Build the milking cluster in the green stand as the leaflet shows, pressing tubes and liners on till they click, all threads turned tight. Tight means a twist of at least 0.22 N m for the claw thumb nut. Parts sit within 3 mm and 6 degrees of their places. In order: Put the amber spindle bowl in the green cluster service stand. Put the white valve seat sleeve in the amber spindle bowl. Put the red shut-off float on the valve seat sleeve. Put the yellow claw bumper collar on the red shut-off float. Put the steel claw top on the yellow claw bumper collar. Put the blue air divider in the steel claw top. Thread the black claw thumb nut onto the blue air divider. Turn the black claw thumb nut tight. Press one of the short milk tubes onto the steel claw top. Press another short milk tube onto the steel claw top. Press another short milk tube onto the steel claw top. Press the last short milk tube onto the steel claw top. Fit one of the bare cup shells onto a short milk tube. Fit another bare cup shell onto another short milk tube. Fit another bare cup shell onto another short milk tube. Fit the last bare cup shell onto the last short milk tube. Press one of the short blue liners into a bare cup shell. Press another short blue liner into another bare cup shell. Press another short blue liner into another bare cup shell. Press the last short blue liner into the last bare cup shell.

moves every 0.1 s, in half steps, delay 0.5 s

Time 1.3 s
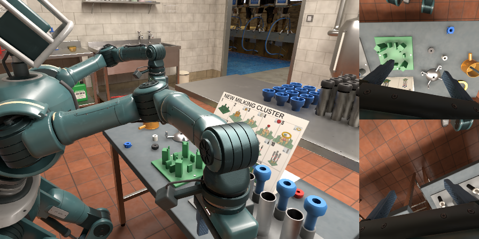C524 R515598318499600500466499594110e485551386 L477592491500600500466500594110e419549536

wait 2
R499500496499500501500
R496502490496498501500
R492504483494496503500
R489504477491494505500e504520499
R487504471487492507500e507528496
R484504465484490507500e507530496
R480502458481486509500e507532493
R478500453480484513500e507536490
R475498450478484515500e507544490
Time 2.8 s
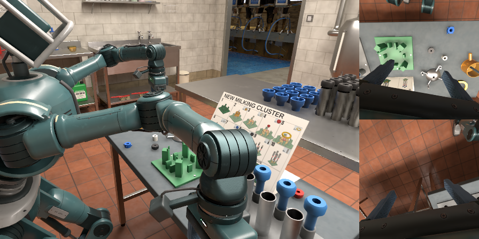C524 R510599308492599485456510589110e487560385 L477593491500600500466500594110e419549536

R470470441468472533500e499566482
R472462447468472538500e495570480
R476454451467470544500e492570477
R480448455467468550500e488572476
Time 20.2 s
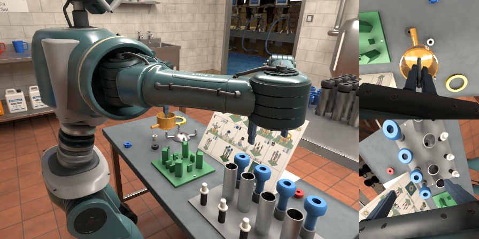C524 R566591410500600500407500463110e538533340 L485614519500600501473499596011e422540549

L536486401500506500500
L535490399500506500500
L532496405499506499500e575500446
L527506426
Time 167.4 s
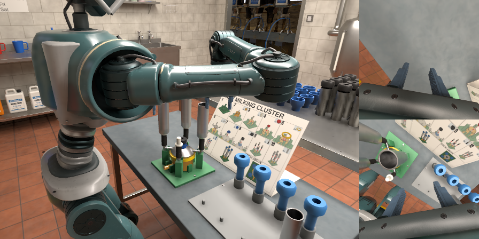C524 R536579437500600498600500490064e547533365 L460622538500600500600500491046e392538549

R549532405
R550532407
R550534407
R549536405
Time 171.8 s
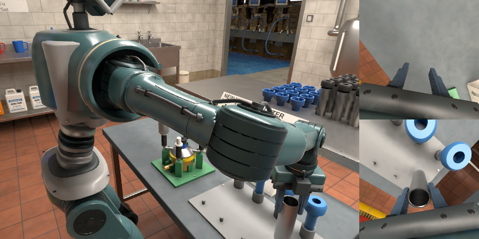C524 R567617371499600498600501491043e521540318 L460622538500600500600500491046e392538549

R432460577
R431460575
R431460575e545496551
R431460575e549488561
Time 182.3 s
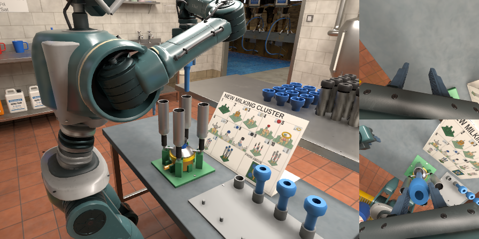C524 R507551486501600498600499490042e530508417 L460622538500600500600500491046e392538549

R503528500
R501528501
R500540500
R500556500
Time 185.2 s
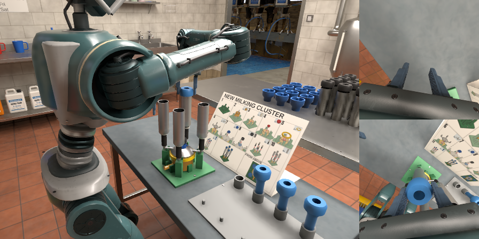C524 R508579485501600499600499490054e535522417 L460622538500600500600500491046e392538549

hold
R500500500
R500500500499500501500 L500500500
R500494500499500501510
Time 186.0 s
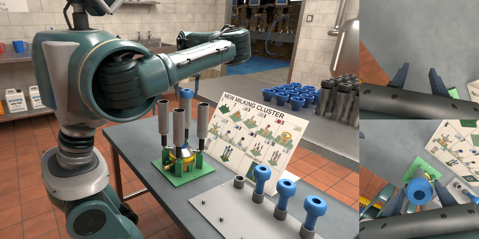C524 R508581485501600498600499490067e536523417 L460622538500600500600500491046e392538549

R534484413e535486418
R539518404
R543540405
R550546410
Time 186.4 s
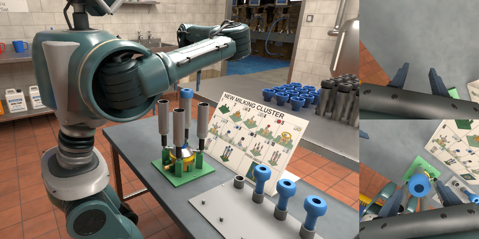C524 R508573484500600498600500490077e535520416 L460622538500600500600500491046e392538549

R558546416
R564546419
R569546425
R573546429
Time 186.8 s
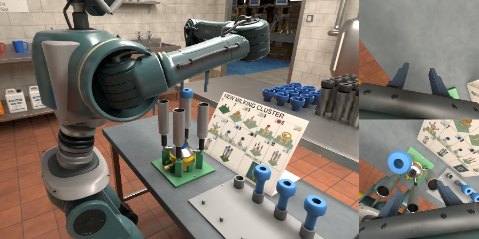C524 R515571466500600498600500490077e542517400 L460622538500600500600500491046e392538549

R576546432e496522419
R580546433
R581546438500500497500
R581548438
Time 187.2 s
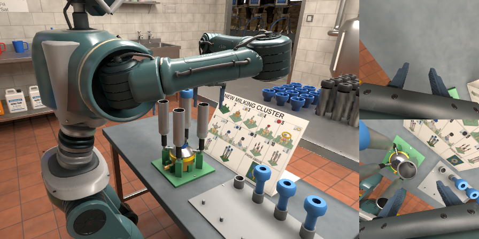C524 R529582447500600498600500490077e547526375 L460622538500600500600500491046e392538549

R580552439
R578556440
R573562446
R565568453
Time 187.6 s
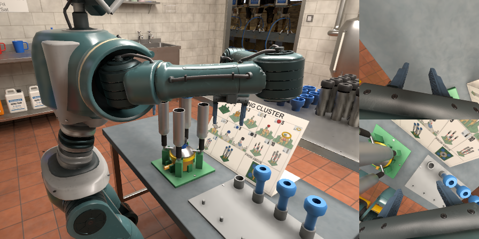C524 R543591434499600498600501490077e546529362 L460622538500600500600500491046e392538549

R545562466
R525550482
R509528495
hold
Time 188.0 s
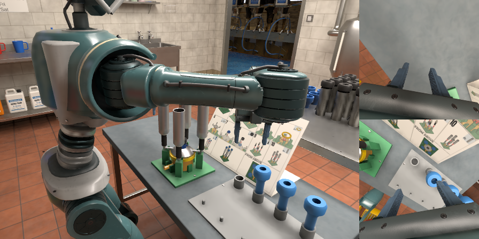C524 R559602421499600498600500490077e543535351 L460622538500600500600500491046e392538549

hold
hold
R503520500500500500490e503498506
R506540500
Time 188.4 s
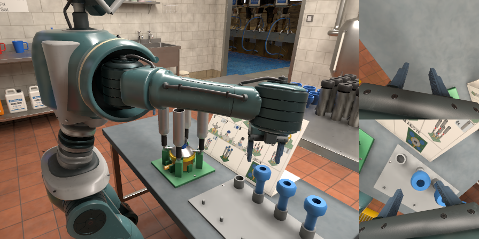C524 R567615415499600498600501491077e542540348 L460622538500600500600500491046e392538549

R503552500
R500550500
R500536500
R500520500500500500472
R500510500
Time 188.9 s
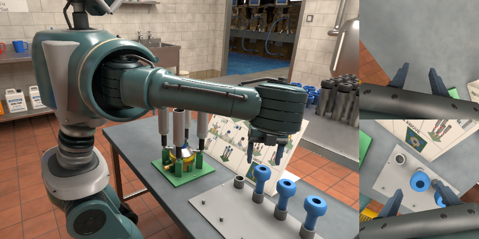C524 R568618415499600498600500490070e543541349 L460622538500600500600500491046e392538549

hold
hold
hold
hold
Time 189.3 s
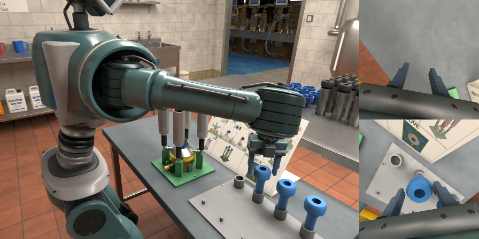C524 R568626415499600498600501491067e543543351 L460622538500600500600500491046e392538549

hold
hold
R500500500
R500482500
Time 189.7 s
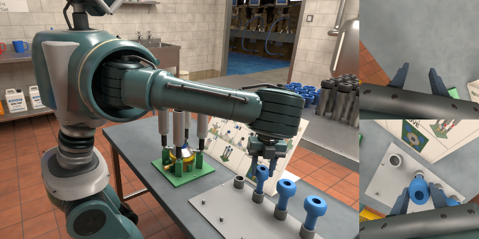C524 R568627415499600498600501491042e543544351 L460622538500600500600500491046e392538549

R500462500
R500448500
R500442500
R500426500
R499410501
R496398504
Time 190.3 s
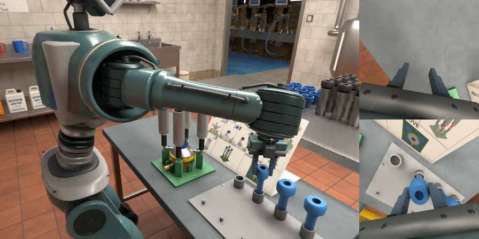C524 R568625415499600498600501491042e543544351 L460622538499600500600500491046e392538549

R490394507e497460497
R481394512
R471396519
R461402526
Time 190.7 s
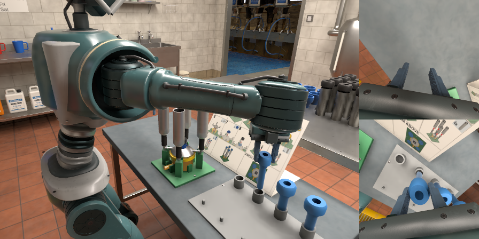C524 R568611415499600498600500491041e542539348 L460622538500600500600500491046e392538549

R452408531
R439418538
R432426544
R425438548e506462541
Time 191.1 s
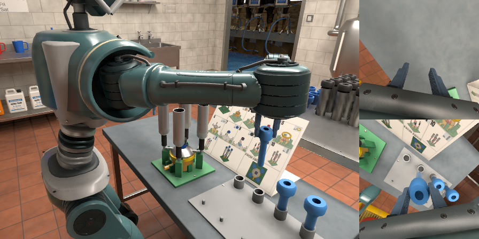C524 R564586418500600498600500490042e542530347 L460622538500600500600500491046e392538549

R419446551e504458545
R416456554
R415464555
R413470556
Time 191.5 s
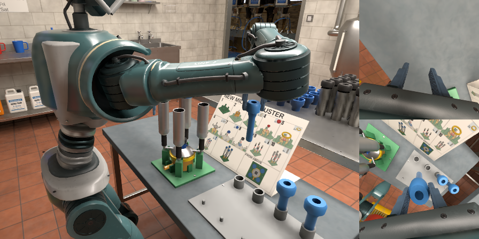C524 R553568425500600498600500490042e543523353 L460622538500600500600500491046e392538549

R410470556
R410470556
R412470558e485460574
R412472558e477458578
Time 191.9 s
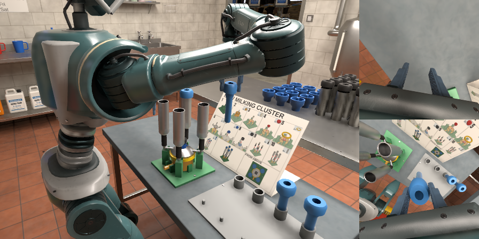C524 R538559435500600497600499490042e543517361 L460622538500600500600500491046e392538549

R410474559e473462580
R409476558e467466582
R409482558e462470582
R412492558e458474581
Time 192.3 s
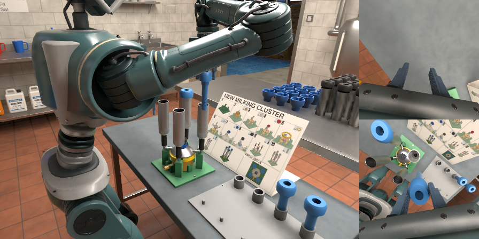C524 R517552449501600498599499490041e542507380 L460622538499600500600500491046e392538549

R416502554
R439518540
R465528521
R488522508
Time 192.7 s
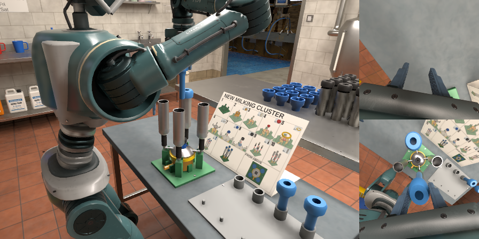C524 R498547461501600498599499490042e535500398 L460622538499600500600500491046e392538549

hold
R500500500
hold
R500500500
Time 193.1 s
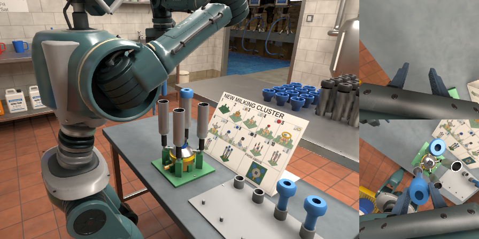C524 R485550470501600498599498490041e528498410 L460622538500600500600500491046e392538549

R503510500
R503522500
R503526500
R503528500
R500540500
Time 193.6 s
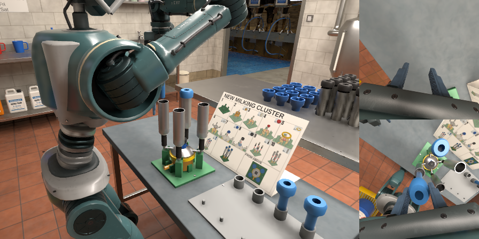C524 R485551470501600498599499490041e528498411 L460622538500600500600500491046e392538549

R500556500
R500568500
R500570500
R499568499
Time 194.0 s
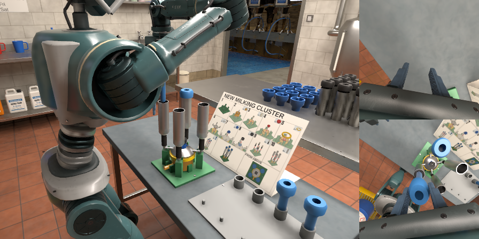C524 R485556470501600498599499490041e530501411 L460622538500600500600500491046e392538549

R499564499501500501490
R500548500500500500490
R500532500500500500490
R499522501500500500490
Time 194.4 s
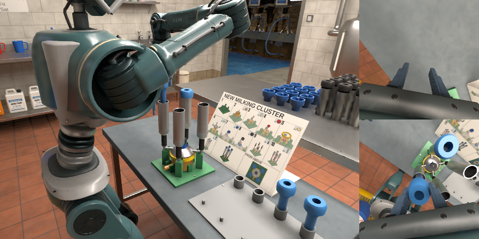C524 R485568470501600498600499490045e531505413 L460622538500600500600500491046e392538549

R499520499500500500490
R500526500500500500490
R501532499499500501490
R501532499
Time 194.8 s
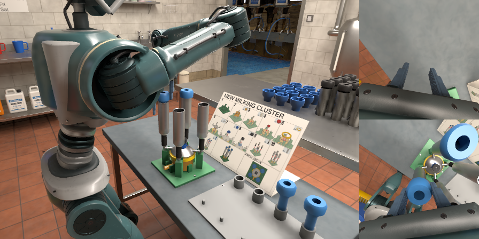C524 R485580470501600498600499490051e533511415 L460622538500600500600500491046e392538549

R501530499
R503518497
R503504497
R501494499
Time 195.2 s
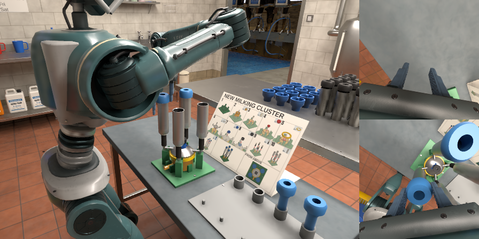C524 R485581470501600499600499490054e533512416 L460622538500600500600500491046e392538549

R499484499
R499482499
hold
hold
hold
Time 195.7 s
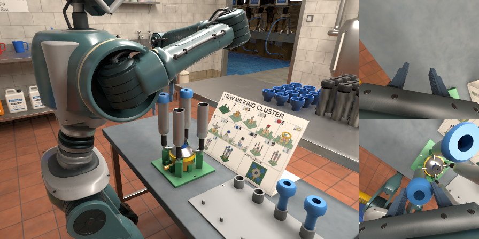C524 R485581470501600499600499490054e533512415 L460622538500600500600500491046e392538549

R500504500
R500512500
R500512500
R499506499500500500513
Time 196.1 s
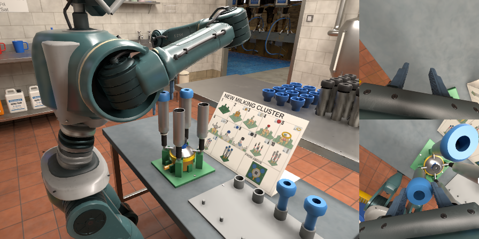C524 R485579470501600499600499490054e533511415 L460622538500600500600500491046e392538549

R499500499
R500498500
hold
R500494500500500500510
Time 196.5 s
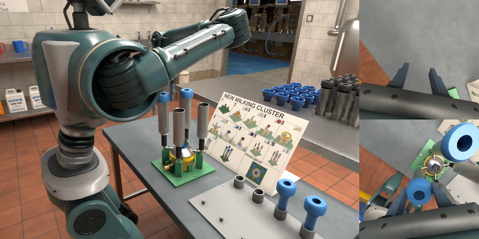C524 R485581470500600498600499490054e533512415 L460622538500600500600500491046e392538549

R500470500
R504446496
R531442477
R560456455
